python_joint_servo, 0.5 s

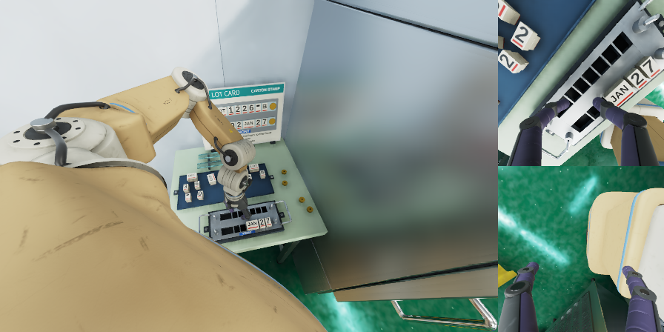R joints 8 20 -124 43 4 -22 30, -3 -304 596, 0 0 -100, 0 100 0, 126, tips 0 -74 146, 0 74 147. L joints 80 39 -124 122 -58 -27 -94, 235 272 909, -1 0 -100, 15 -99 0, 36, tips 0 26 146, 0 -26 147. Torso joints 659. Base. Head 43 50. Camera 69 53 1524, 46 44 -77, 68 -73 0
right.servo_j([0.144, 0.351, -2.161, 0.747, 0.076, -0.376, 0.523])
right.gripper.move(0.126)
right.move_thumb(0.000, -0.074, 0.146)
right.move_index(0.000, 0.074, 0.147)
left.servo_j([1.398, 0.689, -2.172, 2.136, -1.008, -0.469, -1.640])
left.gripper.move(0.036)
left.move_thumb(0.000, 0.026, 0.146)
left.move_index(0.000, -0.026, 0.147)
torso.move(0.659)
base.move(0.000, 0.000, 0.000)
head.move(0.754, 0.880)

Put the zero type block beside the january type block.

right.servo_j([0.143, 0.348, -2.160, 0.740, 0.075, -0.372, 0.524])
left.servo_j([1.376, 1.062, -2.173, 2.152, -0.937, -0.475, -1.003])
left.gripper.move(0.035)
